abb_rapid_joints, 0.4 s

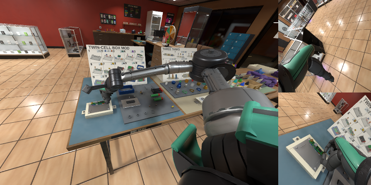R joints 121 58 -120 118 56 -59 75, 535 -194 37, 5 1 -100, 100 -4 5, 0, tips 19 36 106, 19 56 108, 6 44 72, -10 40 65, -21 40 59. L joints 109 68 -61 106 69 -112 58, 477 359 298, 0 0 -100, -85 -53 0, 96, tips 15 12 123, 21 -106 124, 4 -106 125, -13 -107 122, -28 -104 102. Torso joints 233. Base. Head -40 30. Camera 130 -59 400, 59 -56 -59, -64 -76 9
T_ROB_R: MoveAbsJ [120.7,57.8,-119.9,118.1,56.0,-58.6,75.2], vmax, fine, tool0;
T_ROB_R: g_MoveTo 0.0;
T_ROB_R: Set_thumb [19.1,35.8,105.8];
T_ROB_R: Set_index [18.8,56.0,107.8];
T_ROB_R: Set_middle [6.4,44.4,72.4];
T_ROB_R: Set_ring [-9.9,40.1,65.2];
T_ROB_R: Set_little [-21.1,40.4,58.7];
T_ROB_L: MoveAbsJ [109.2,67.7,-60.7,106.1,68.7,-111.5,57.8], vmax, fine, tool0;
T_ROB_L: g_MoveTo 96.0;
T_ROB_L: Set_thumb [15.1,12.0,123.1];
T_ROB_L: Set_index [21.1,-105.7,124.2];
T_ROB_L: Set_middle [4.0,-106.2,125.3];
T_ROB_L: Set_ring [-12.5,-106.9,121.5];
T_ROB_L: Set_little [-28.1,-104.4,102.2];
Set_torso [233.0];
Set_base [0.0,0.0,0.0];
Set_head [-40.3,29.9];

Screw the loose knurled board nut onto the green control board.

T_ROB_R: MoveAbsJ [120.6,57.8,-119.9,118.2,55.8,-58.6,75.3], vmax, fine, tool0;
T_ROB_R: g_MoveTo 3.2;
T_ROB_R: Set_thumb [10.9,33.7,105.3];
T_ROB_R: Set_index [26.4,58.4,106.9];
T_ROB_R: Set_middle [6.4,44.4,71.6];
T_ROB_R: Set_ring [-10.0,40.1,65.2];
T_ROB_R: Set_little [-20.9,40.4,58.9];
